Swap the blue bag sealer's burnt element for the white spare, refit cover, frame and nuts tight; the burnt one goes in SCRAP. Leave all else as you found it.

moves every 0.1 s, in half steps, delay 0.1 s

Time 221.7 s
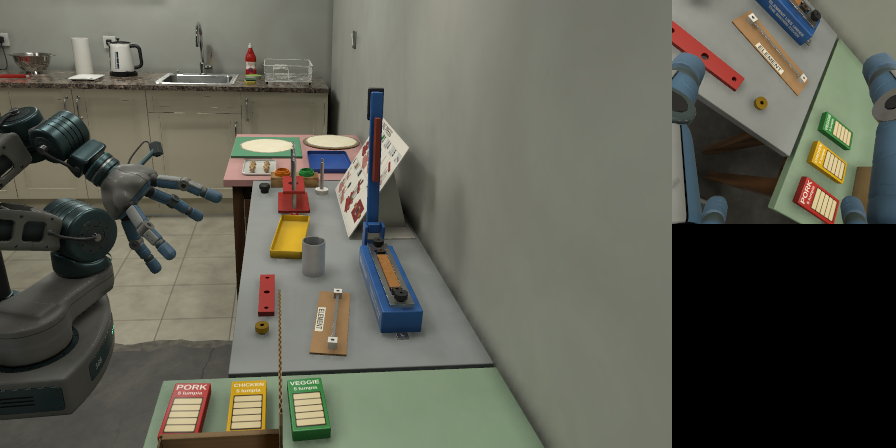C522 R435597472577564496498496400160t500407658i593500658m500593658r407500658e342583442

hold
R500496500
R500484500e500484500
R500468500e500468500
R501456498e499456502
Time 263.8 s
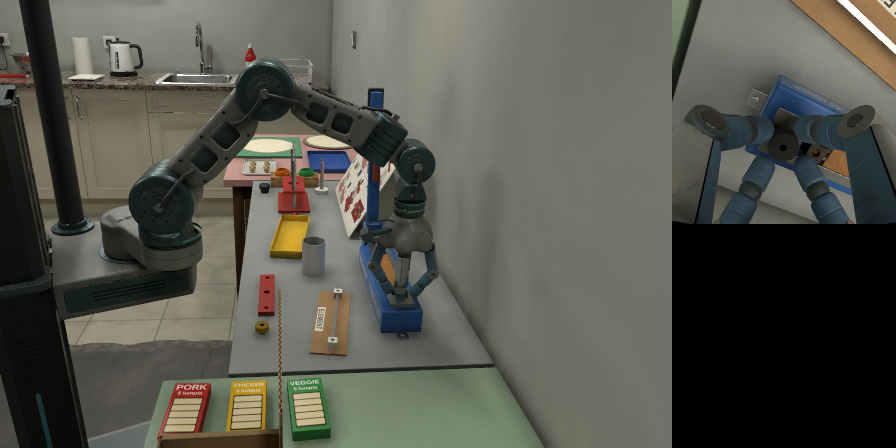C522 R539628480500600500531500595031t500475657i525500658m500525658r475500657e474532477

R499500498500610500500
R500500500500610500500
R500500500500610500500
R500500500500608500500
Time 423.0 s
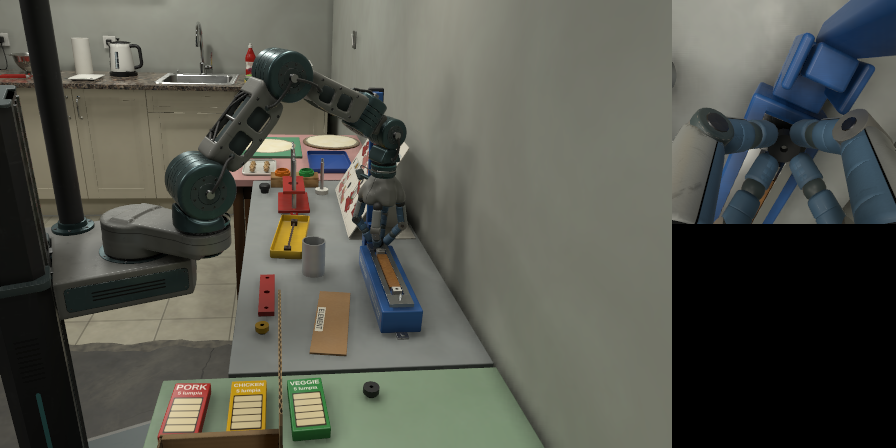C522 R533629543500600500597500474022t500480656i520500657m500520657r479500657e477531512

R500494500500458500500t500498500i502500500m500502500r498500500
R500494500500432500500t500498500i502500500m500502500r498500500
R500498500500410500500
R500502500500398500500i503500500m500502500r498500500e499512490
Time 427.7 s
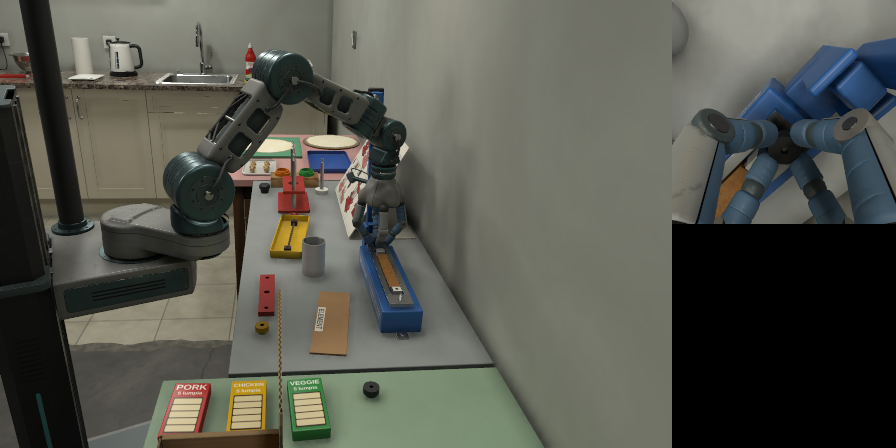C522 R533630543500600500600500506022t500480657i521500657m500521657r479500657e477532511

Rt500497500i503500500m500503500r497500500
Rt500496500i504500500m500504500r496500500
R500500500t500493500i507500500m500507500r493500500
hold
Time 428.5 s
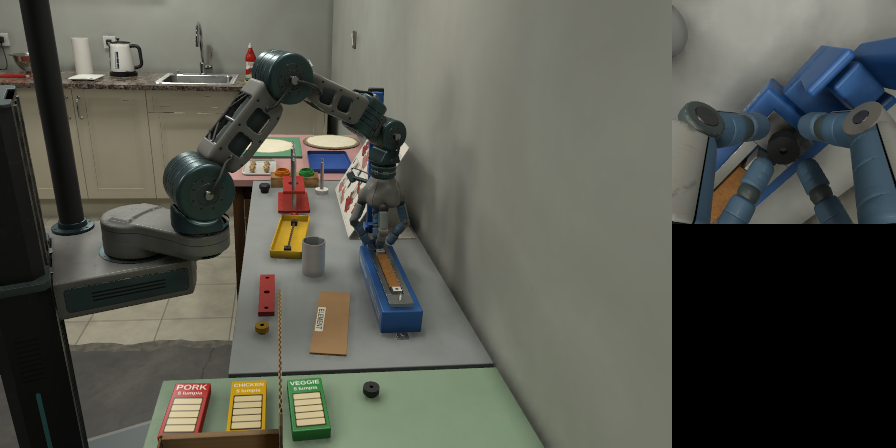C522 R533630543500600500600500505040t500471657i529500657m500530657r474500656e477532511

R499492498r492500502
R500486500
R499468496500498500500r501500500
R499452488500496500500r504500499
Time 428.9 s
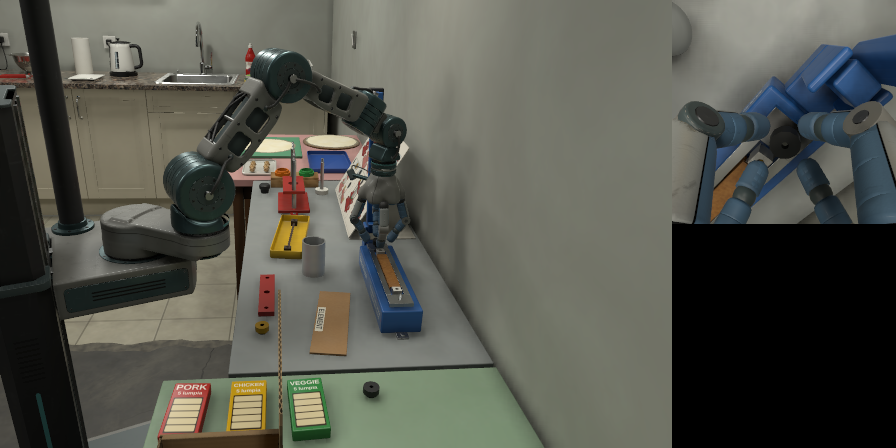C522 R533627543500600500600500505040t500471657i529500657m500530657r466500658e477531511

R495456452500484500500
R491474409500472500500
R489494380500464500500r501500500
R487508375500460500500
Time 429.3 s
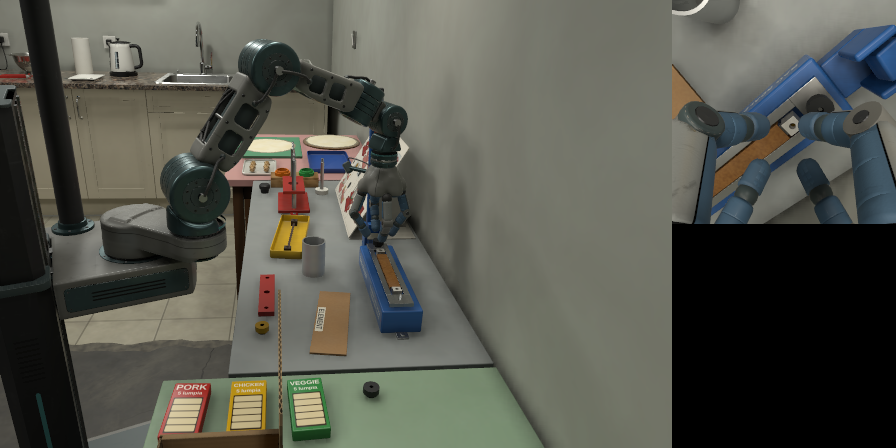C522 R531620529501600500598499519040t500471657i530500657m500530657r470500657e472526503

R485516373499460502500
R487516373498460501500
R486516371500460500500
R486516371500458500500
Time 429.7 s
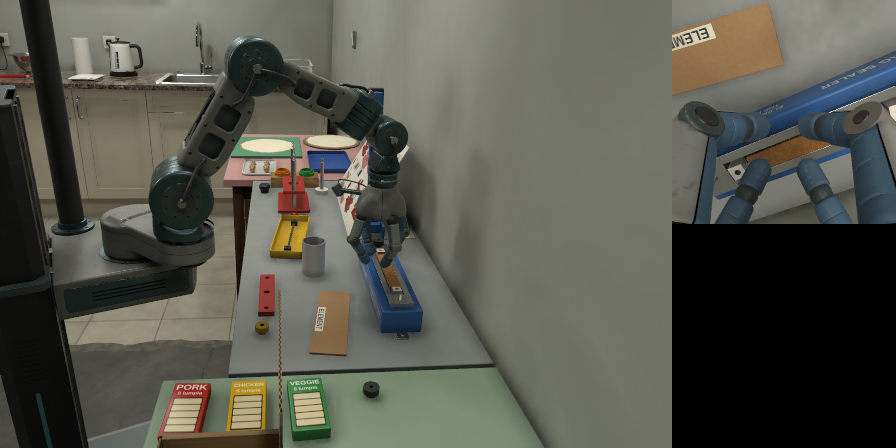C522 R529623502500600500588500548040t500471657i530500657m500530657r470500657e467524488

R486516371500458500500e483508434
R487516373498460501500e484510436
R485516373498460501500
R487516373500460500500
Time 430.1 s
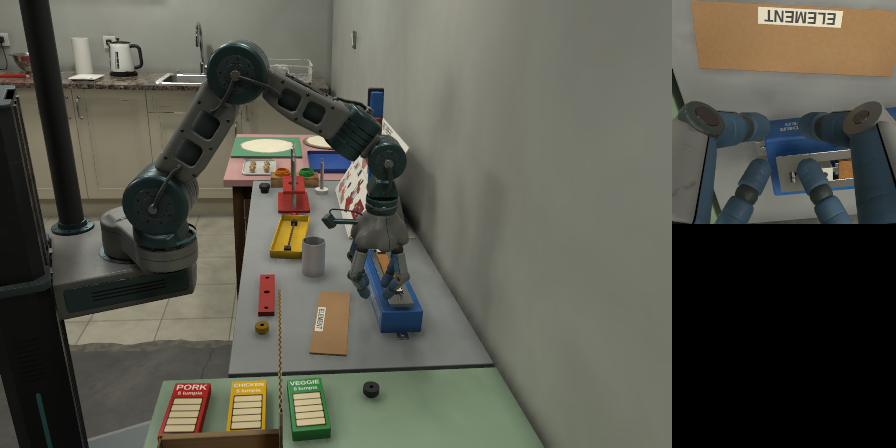C522 R525626474500600500569500572040t500471657i530500657m500530657r470500657e463525474

R487516373500458500500
R487516373500458500500
R488516377498460499500
R488516383498464499500
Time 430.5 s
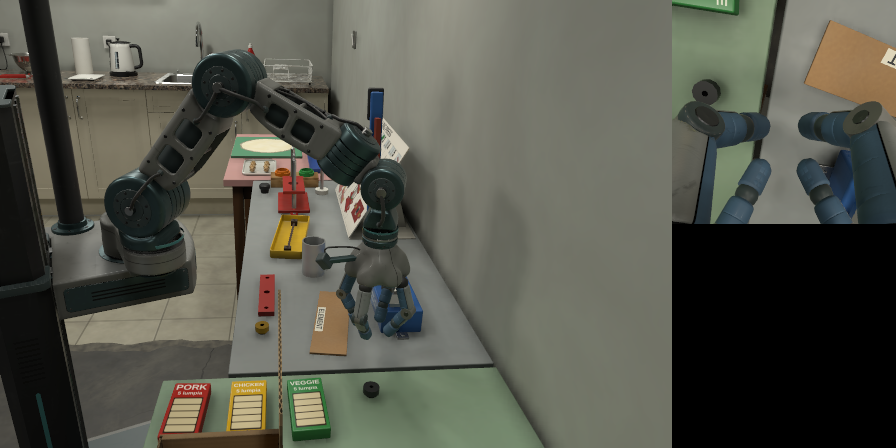C522 R522630446499600501544500590040t500471657i530500657m500530657r470500657e462528461

R490512405500470500500
R491508430500478500500
R495504462498486499500
R498502486
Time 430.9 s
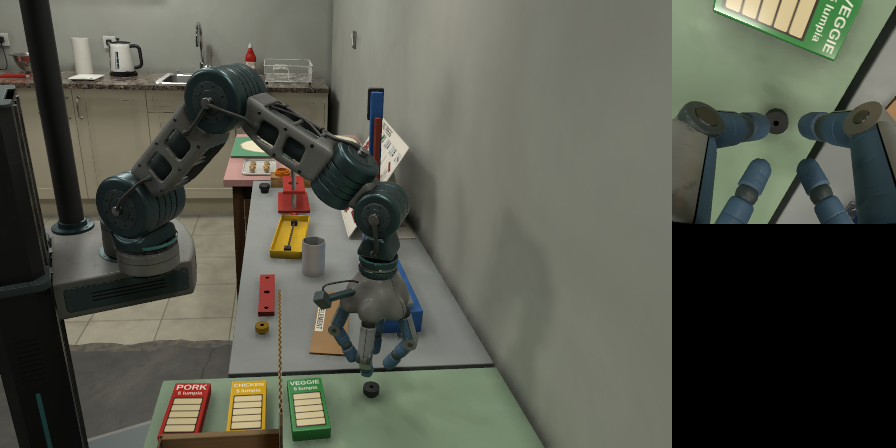C522 R520632428500600501525499597040t500471657i530500657m500530657r470500657e462532451

hold
R501500502
hold
hold
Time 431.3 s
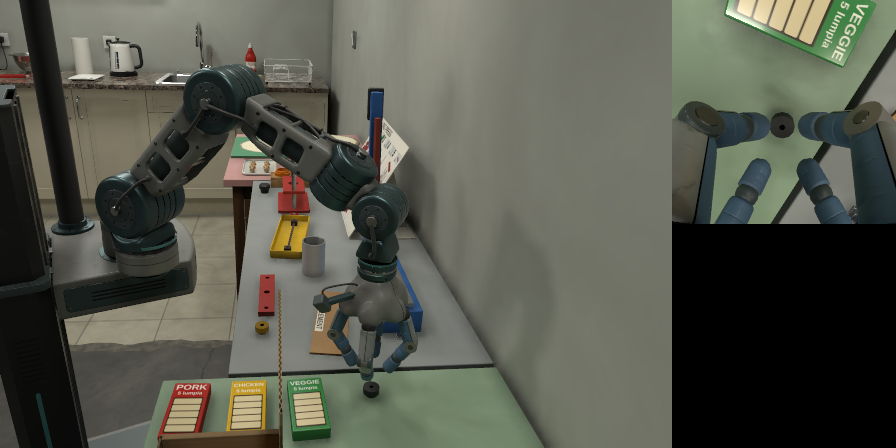C522 R520632427500600500524500597040t500471657i530500657m500530657r470500657e461533451

R504522501i498500499m500498499r502500499
R509544502t500505498i492500497m500491497r508500497
R509554502t500502500i496500499m500496499r504500499
R504550501t500506498i491500497m500491497r509500497
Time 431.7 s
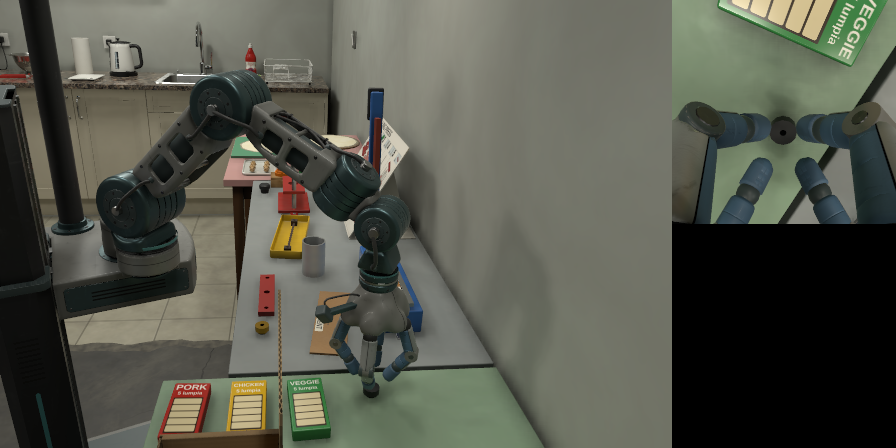C522 R521638427500600500524500597033t500473656i526500656m500525656r474500656e464535450

R500534500500500500500t500498501i503500501m500503501r497500501
R500516500i505500502m500505502r495500502
R500504500
hold
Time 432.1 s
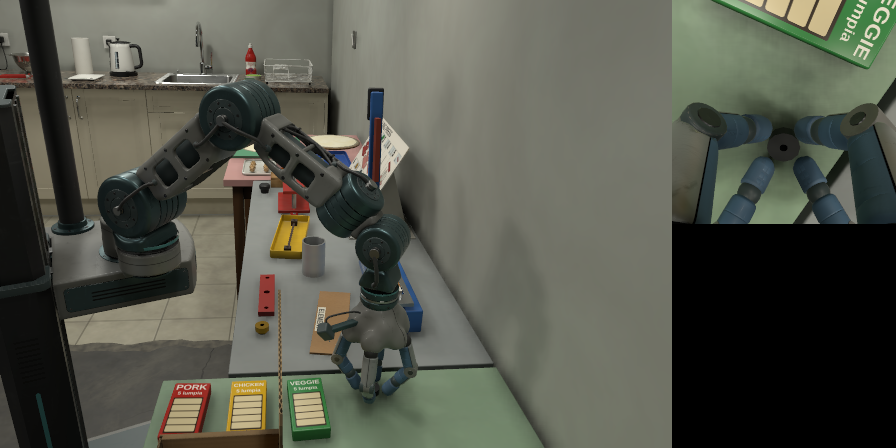C522 R522645427500600500524500597035t500472657i526500657m500526657r473500656e467538449

Rr499500501
hold
Rt500504500i496500500m500495500r505500500
hold
Rt500504500i495500500m500495500r505500500
Rt500504500i495500500m500495500r505500500
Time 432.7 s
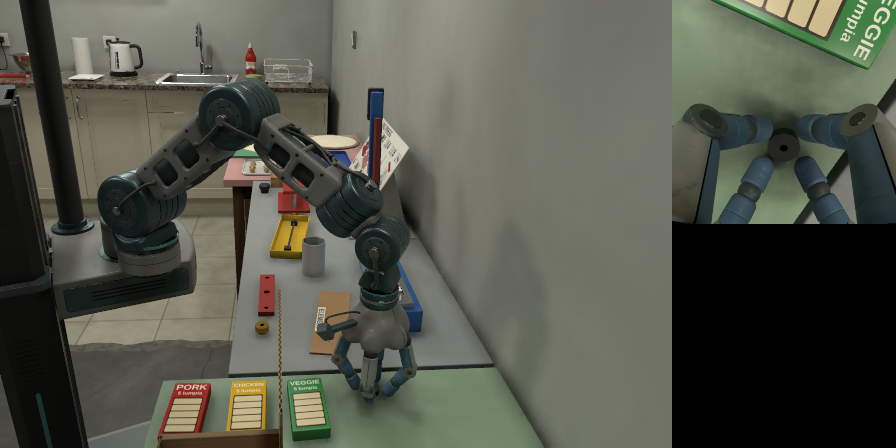C522 R522645427500600500524500597031t500475657i526500657m500525657r475500657e467538449

Rt500504500i495500500m500495500r505500500
Rt500504500i495500500m500495500r505500500
Rt500501500i498500499m500498499r502500499
Rt500503498i494500497m500494497r506500497
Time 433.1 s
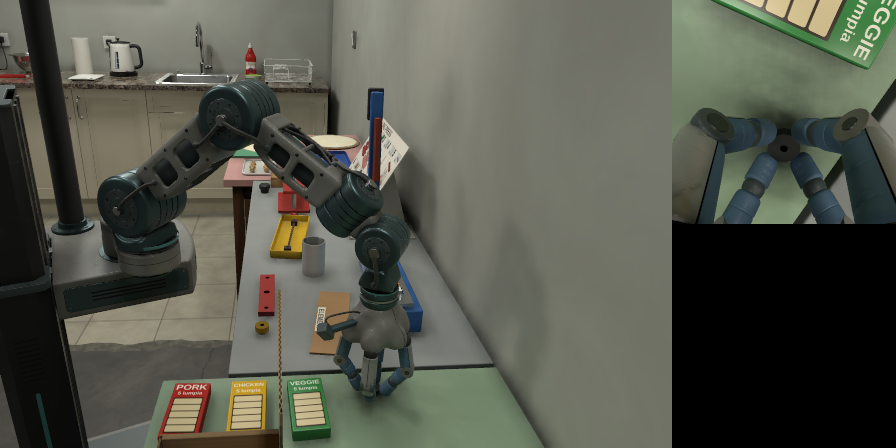C522 R522645427500600500524500597024t500478658i522500658m500521658r479500658e467538449

Rt500506496i489500494m500489494r511500494
Rt500507496i488500494m500488494r512500494
hold
hold
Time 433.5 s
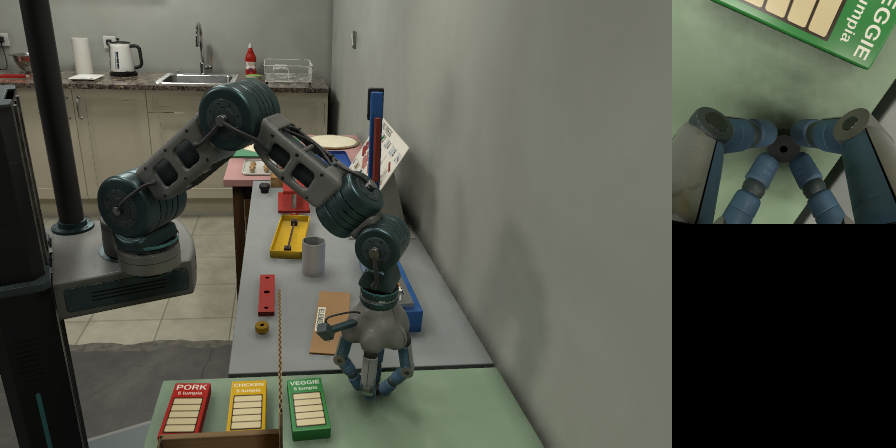C522 R522645427500600500524500597022t500479656i521500657m500520657r480500657e467538449

hold
R500498500t500506498
R500494500
R500488500e491500498
R498482501
R498476501
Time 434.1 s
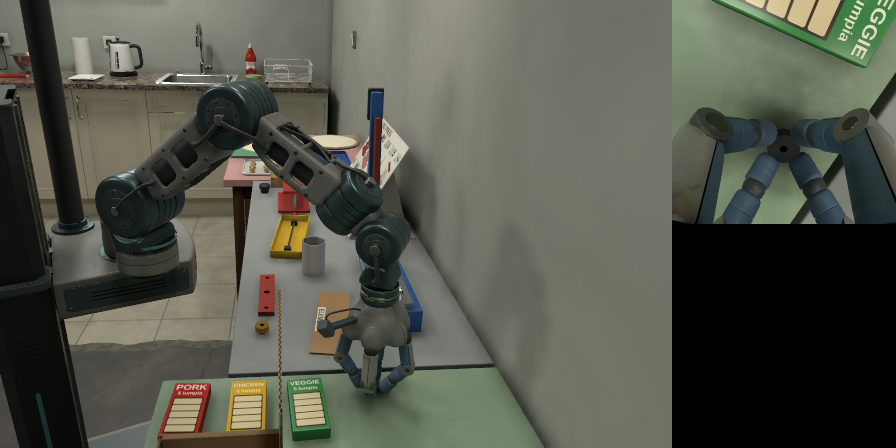C522 R522643427500600500524500597022t500479657i521500657m500520657r480500657e466538449

R500470500
R502468499
R500470500
hold
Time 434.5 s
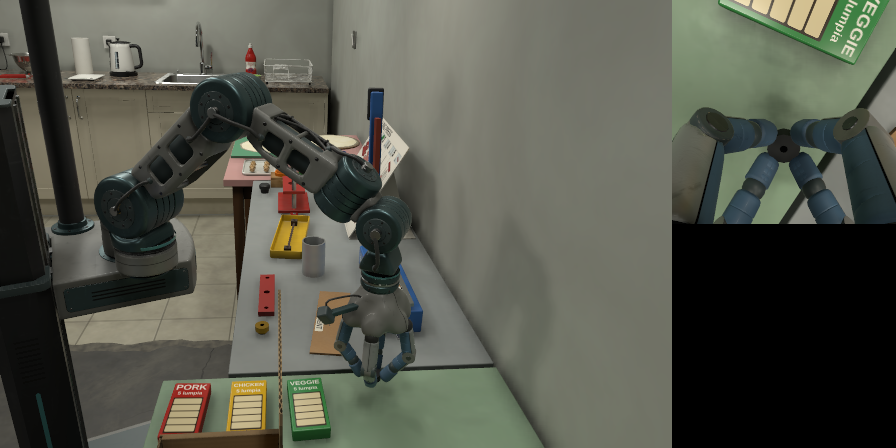C522 R522637427500600500524500597022t500479657i521500657m500520657r480500657e464536450

R500494500
R500500500
hold
R501498504500496500500
R508492523500480500500
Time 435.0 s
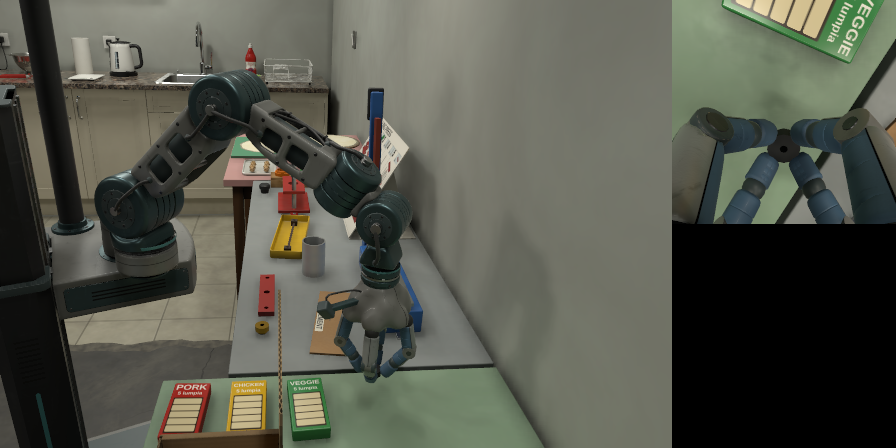C522 R522635427500600500524500597022t500479657i521500657m500520657r480500657e463535450

R515482546500460500500
R523470574500436500500
R530462591500418500500
R535460602500408500500
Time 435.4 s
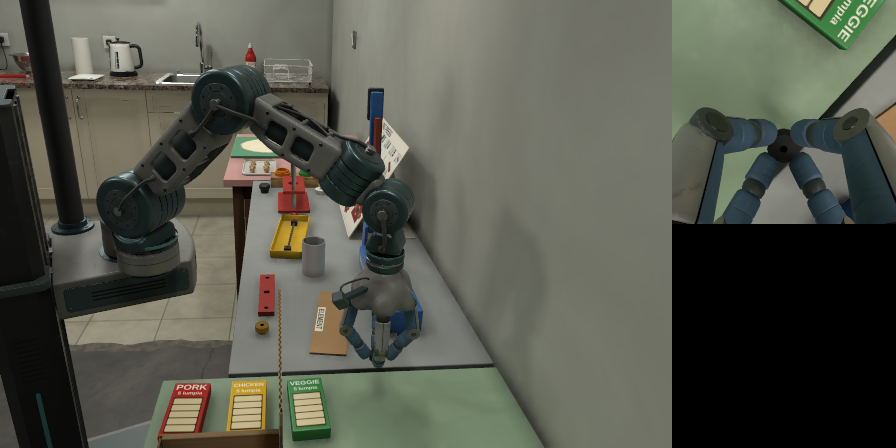C522 R525632436500600500496500600022t500479657i521500657m500520657r480500657e463533455

R536458606500404500500
R535456609501404502500e511500547
R535458609501404502500
R534468605502406499500
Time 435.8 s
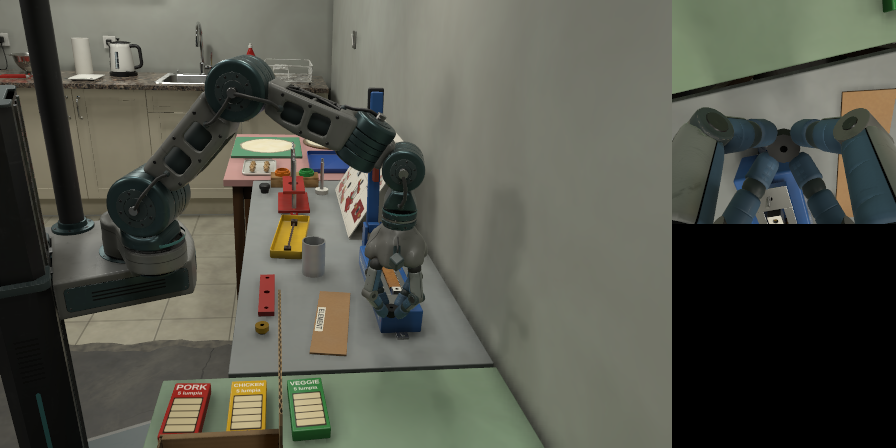C522 R532622459500600500432500573022t500479657i521500657m500520657r480500657e466531465

R532482599502412499500
R521514565500440500500
R511538530500472500500
R504536507502492499500
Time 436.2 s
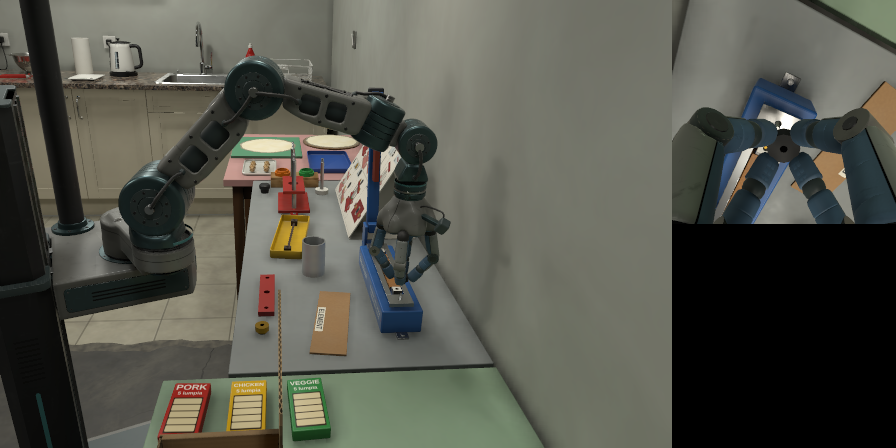C522 R538619479500600500402500521022t500479657i521500657m500520657r480500657e470532474

R501520502
hold
hold
hold
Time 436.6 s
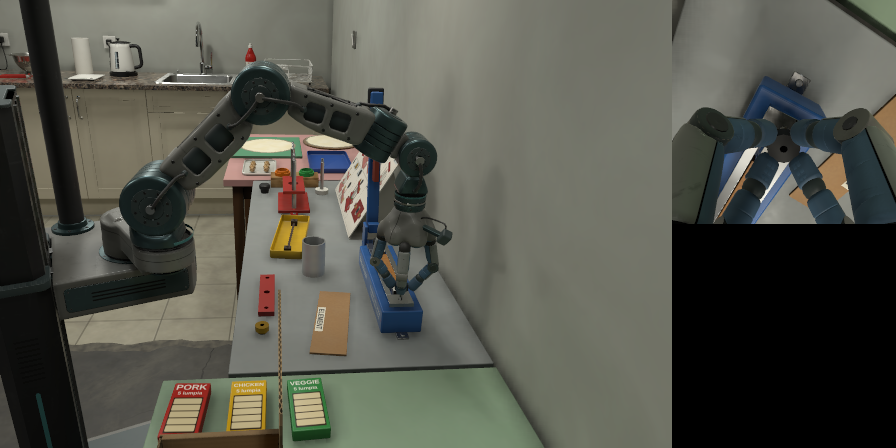C522 R539625480500600500402500518022t500479657i521500657m500520657r480500657e472534475

R500502500
R500504500
R500506500
R500510500
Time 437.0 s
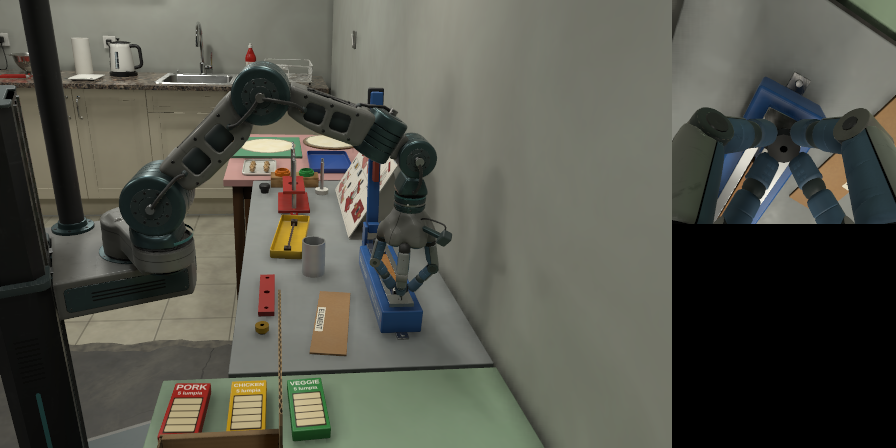C522 R539625480500600501402500518022t500479657i521500657m500520657r480500657e472534475

R500512500
R500510500
R498510501
R498510501
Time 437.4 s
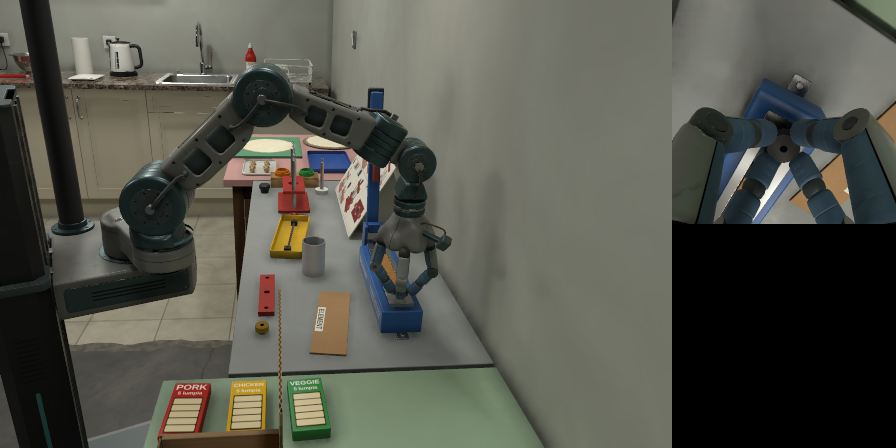C522 R539627480500600501402500518022t500479657i521500657m500520657r480500657e473534475

hold
hold
R500500500500522500500
R500500500500548500500t500510495i484499492m500484492r516499492
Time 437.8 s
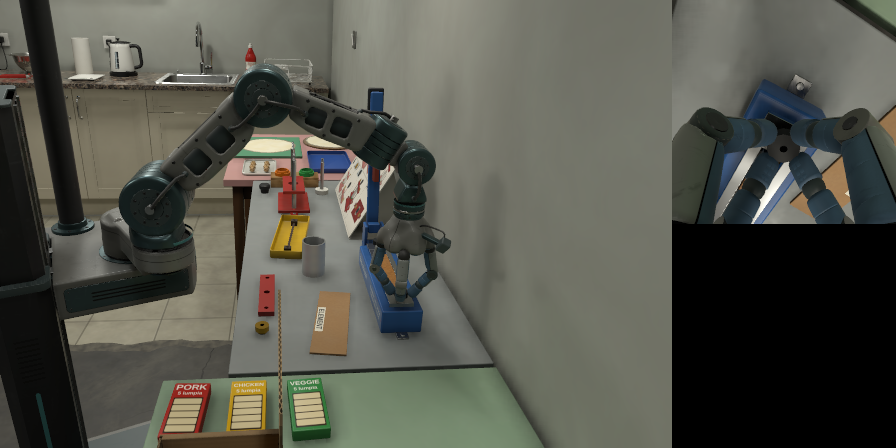C522 R539628480500600501402500520022t500479657i521500657m500520657r480500657e473535475

R500500500500580500500t500511495i482499491m500482491r518499491
R500500500500604500500i482499491r518499491
R500500500500614500500t500511495i482499491r518499491e502500501
R500500500499616502500i482499491r518499490
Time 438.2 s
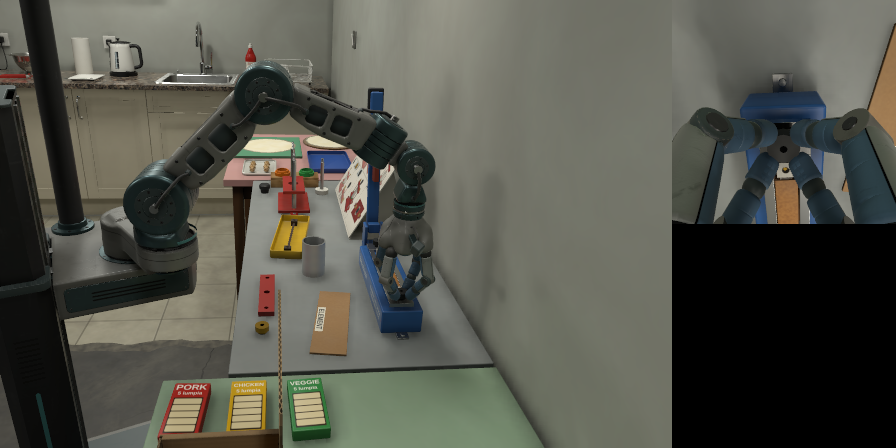C522 R539628480500600500433500574021t500479656i521500657m500520657r480500657e473534475

R500500500501616502500i482499491r518499491
R500500500500618500500i482499491r519499490
R500500500500618500500i482499491r518499491
R500500500500616500500i482499491r518499491
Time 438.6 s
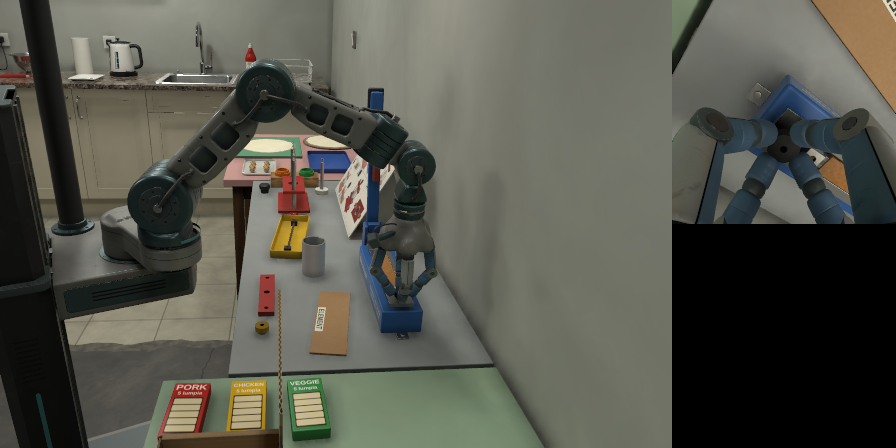C522 R539629480500600500513500599021t500479656i520500657m500520657r480500657e474533476

R498500501500616500500i482499491r518499491e501498502
R498500501501618502500i482499491r518499491
R498500501501618502500i482498491r518498490
R498500501501616502500i482498491r519498490
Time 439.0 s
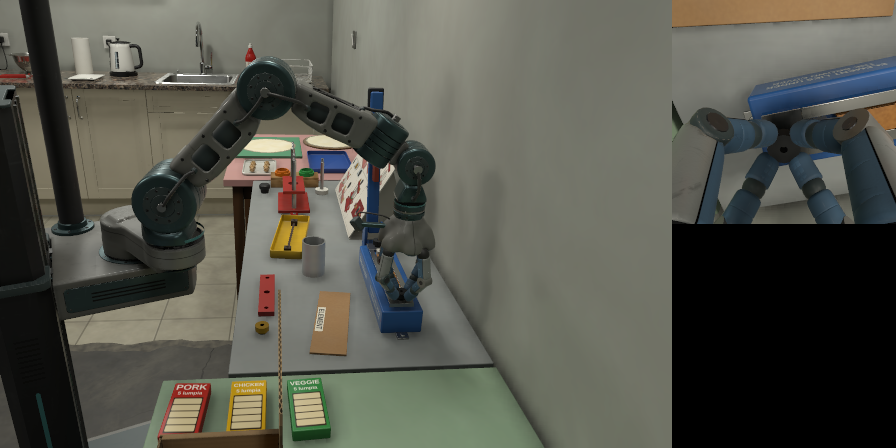C522 R539629479500600500584500554021t500479656i520500657m500520657r480500657e474532477

R498500501500616500500i482498491r519498490
R498500501500618500500i482498491m500482490r518498490e501496504
R498500501500618500500i482498490r518498490
R498500501501616502500i482498491r518498490
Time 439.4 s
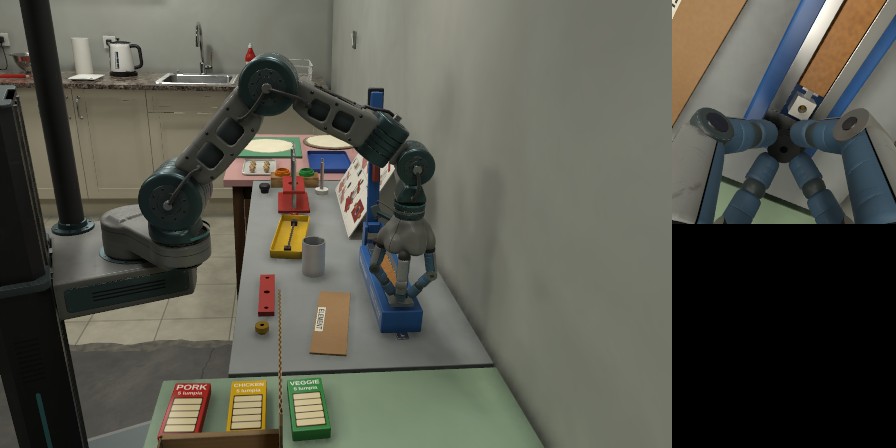C522 R539629479500600500595500470021t500479656i520500657m500520657r480500657e475530478

R499500502501616502500i482498491r518498491
R499500502500616500500i482498491r518498491
R499500502500618500500i482498491r518498491e501496504
R501500502500618500500i482498491r518498491
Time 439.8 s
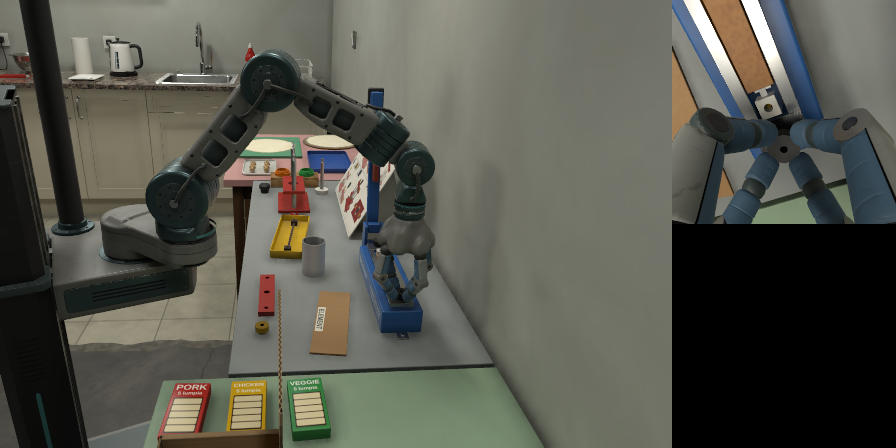C522 R539629479500600500539500408021t500479656i521500657m500520657r480500657e476529480

R501500502500616500500i482498490r518498490
R501500502500616500500i482498491r518498491
R501500502500616500500i482498491r518498491
R501500502500618500500i482498491r518498491
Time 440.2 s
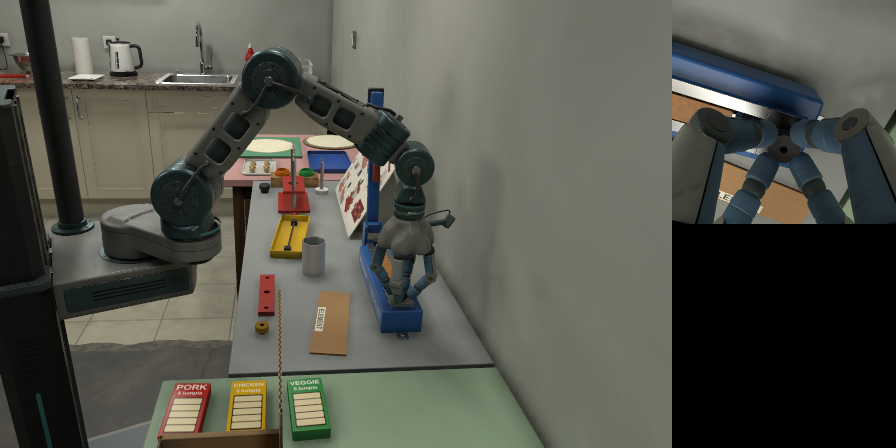C522 R539629479500600500454500411021t500479656i520500657m500520657r480500657e476528481

R501500502500618500500i482498491r518498491e502498506
R501500502500608500500i482498491r518498491
R500500500500568500500i482498491r518498491
Ri482498491r518498491
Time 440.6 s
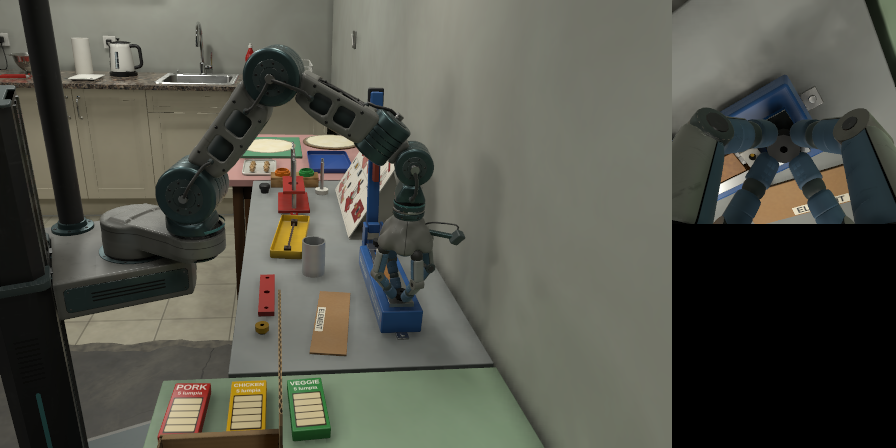C522 R539629480500600501404500471021t500479656i521500657m500520657r480500657e477527483

R500500500500504500500i482498491r518498491
Ri482498491r518498491
Ri482498491r518498491
Rt500508496i486499493m500486493r514499493
R501498502500494500500t500503499i495500498m500495498r505500498
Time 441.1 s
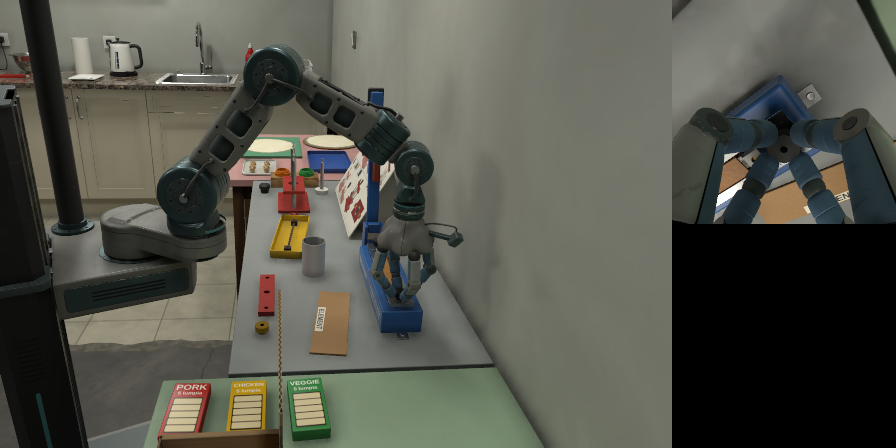C522 R539629480500600500403500476021t500479656i521500657m500520657r480500657e477527484

R501494502500482500500t500499500i501500500m500501500r499500500
R500494500500458500500t500497500i502500500m500503500r497500500
R500496500500432500500
R500498500500408500500t500499500
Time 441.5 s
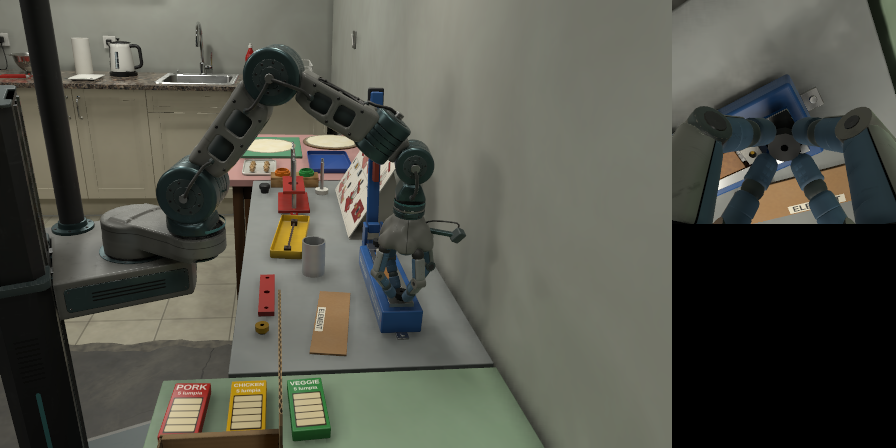C522 R539628480500600500411500455026t500477657i523500657m500522657r478500657e476527483

R500500500500394500500t500501500
R500500500500390500500t500501500
R500500500500390500500e496508485
R500500500500388500500
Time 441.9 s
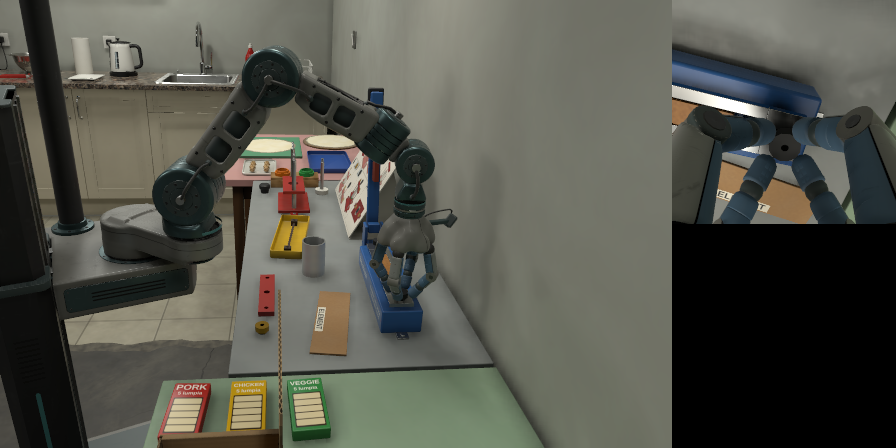C522 R539628480500600500468500405027t500477656i523500657m500523657r477500657e476528482

R499500498502388499500
R501500502502388499500
R500500500500390500500t500499500i501500500m500501500r499500500
R500500500500390500500i502500500r498500500
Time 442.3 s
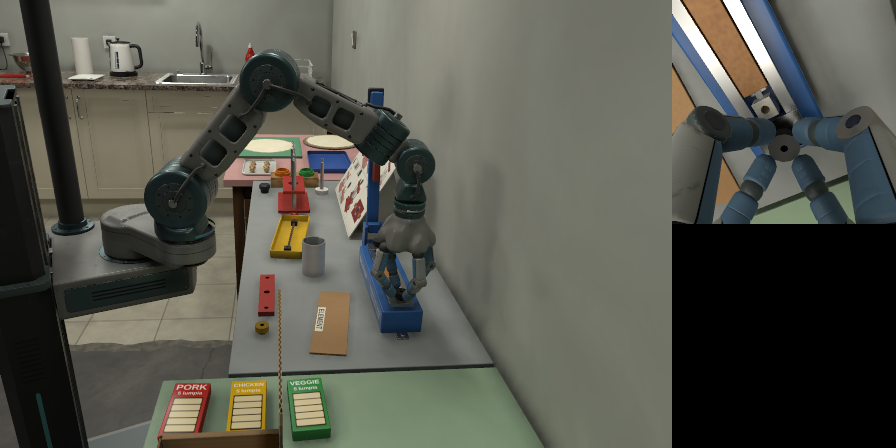C522 R539628480500600500549500413027t500477656i523500657m500523657r477500657e475529480

R500502500500388500500m500501500
R500500500500388500500t500499500m500501500
R500500500500388500500t500499501e495508491
R500500500500388500500t500499501
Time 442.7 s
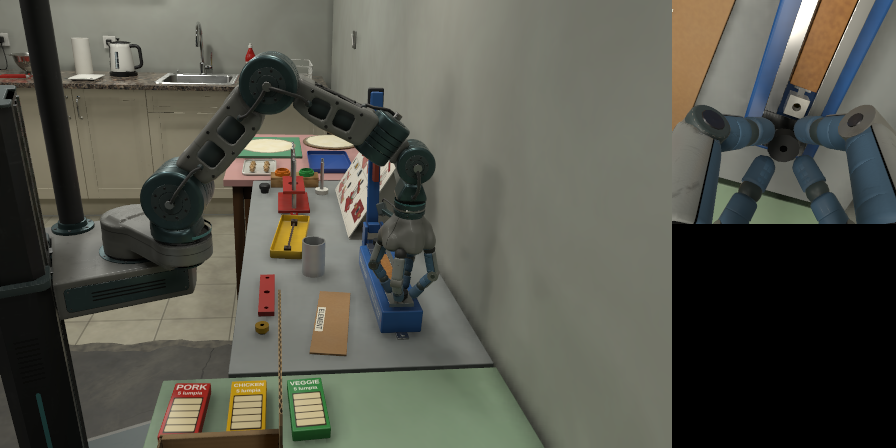C522 R539628480500600500597500477029t500476657i525500657m500525657r475500657e475530479

R500500500500388500500t500499501
R500500500500390500500
R500500500500390500500
R500500500500388500500m500501501
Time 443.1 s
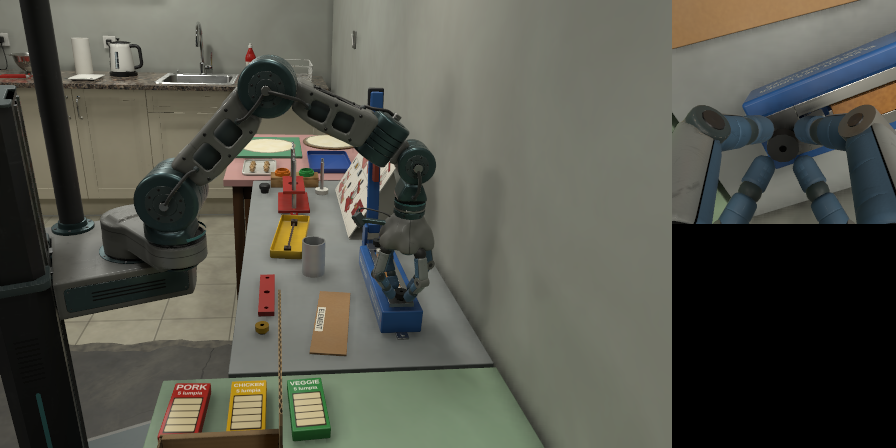C522 R539628480500600500583500556031t500475658i525500657m500525657r475500657e474531477

R500500500500388500500e496508493
R498500501500388500500
R500500500500388500500
R501500502500388500500
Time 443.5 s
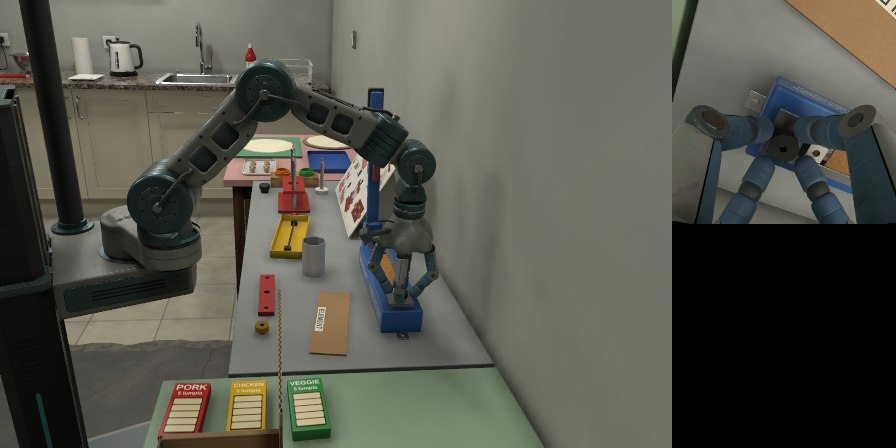C522 R539628479500600500514500599032t500475658i525500657m500526658r475500657e474533476

R500500500500390500500
R499498498500390500500
R500500500500388500500e492510494
R500500500502388499500
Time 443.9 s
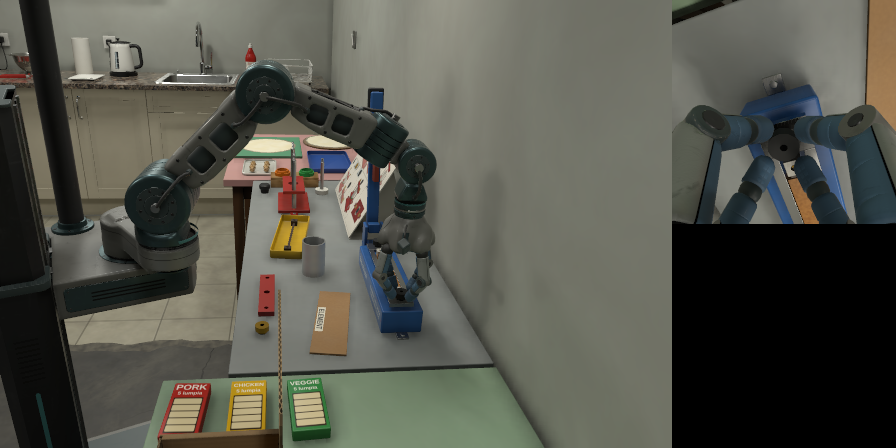C522 R539628480500600500437500577032t500475658i525500657m500526658r475500657e474533476

R500500500502394499500
R500502500499424498500
R501506502499456498500
R500504500500482500500
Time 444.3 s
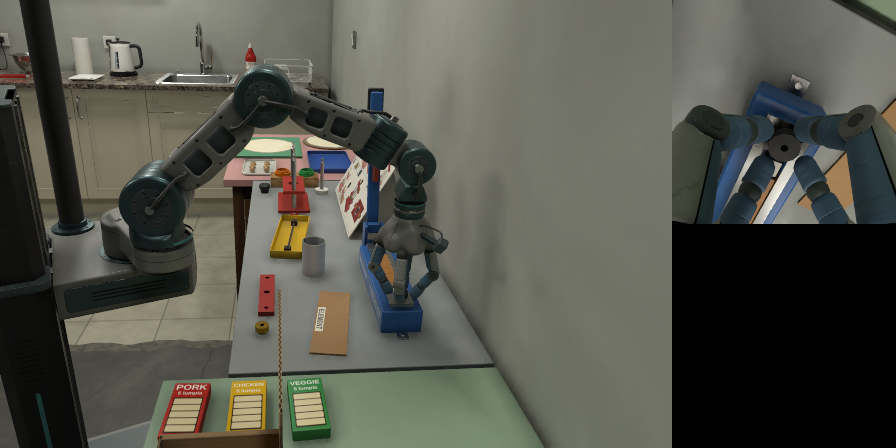C522 R539628480500600500403500522032t500475658i525500657m500526658r475500657e473535475

hold
hold
hold
R500498500500506500500t500505500i496500501m500494500r504500501
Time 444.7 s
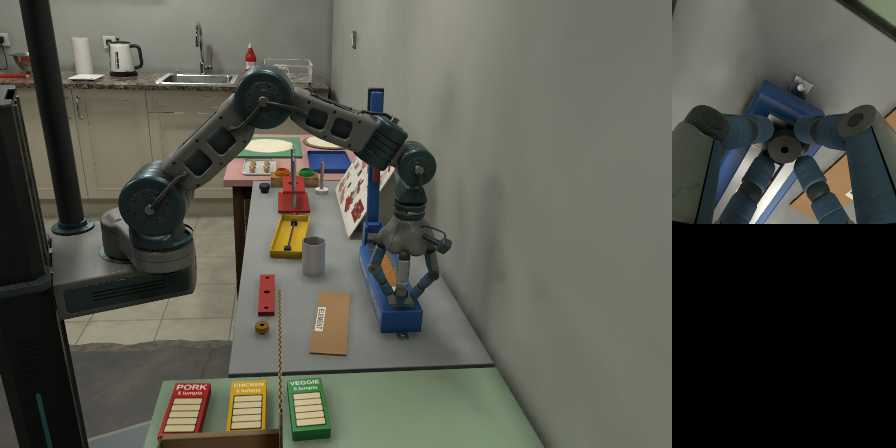C522 R539629480500600500402500518032t500475658i525500657m500526658r475500657e473535475

R500500500500518500500
R498500501500542500500t500506499i496500500m500494499r504500500
R500500500500568500500t500501500i499500500m500498500r506500500
R500500500500592500500t500502499i497500499m500497499r502500499
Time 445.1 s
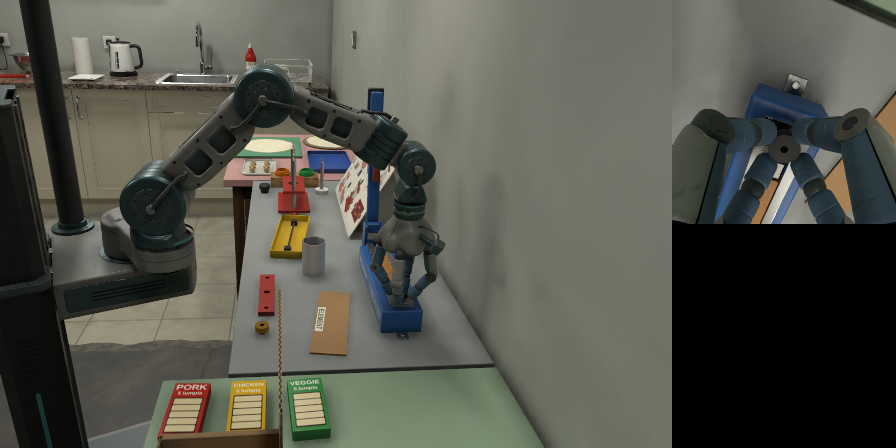C522 R539629480500600500408500539024t500478658i522500658m500522658r478500658e473535475

R498500501500608500500t500507497i490500496m500489496r509500496
R498500501500614500500t500512494i482500491m500482491r516500491e500500500
R500500500500614500500t500514493i479500489m500479488r520500489
R500500500500612500500m500480489
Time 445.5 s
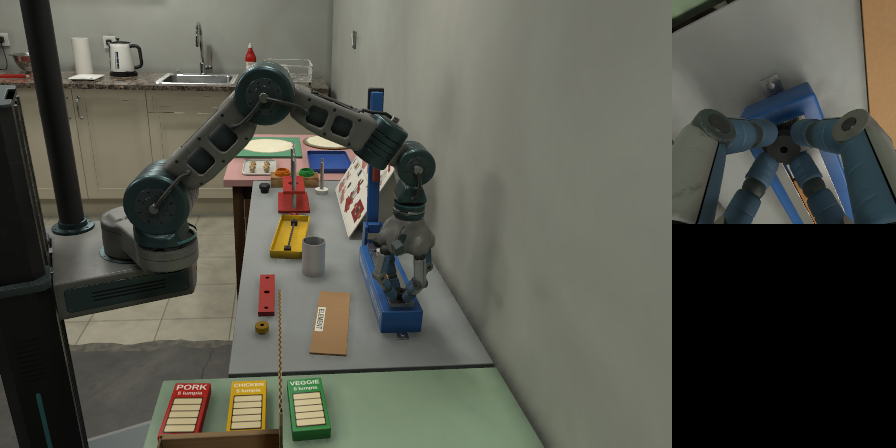C522 R539629480500600500463500593022t500479657i521500657m500520658r480500657e473534475

R500498500501614502500i481500490
R498498501501614502500
R498498501500614500500
R498498501500614500500
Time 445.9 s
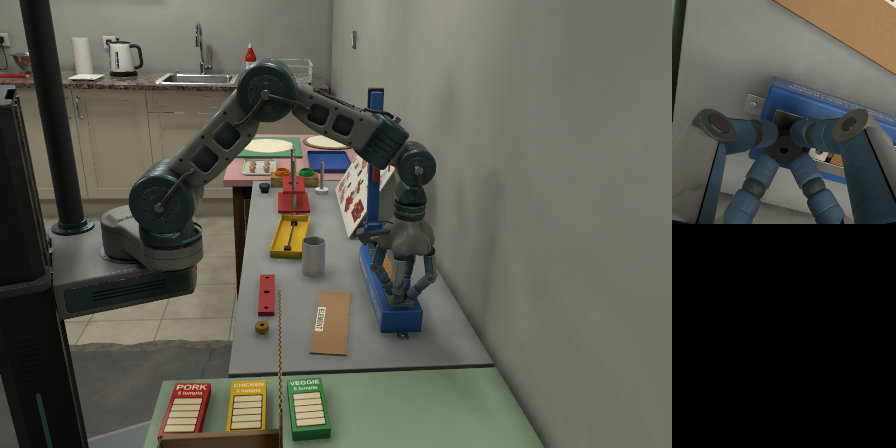C522 R539629479500600500545500589021t500480657i520500657m500520657r480500657e474533476

R498498501500614500500e501498502
R498498501500614500500
R498498501500614500500
R501498502501614502500
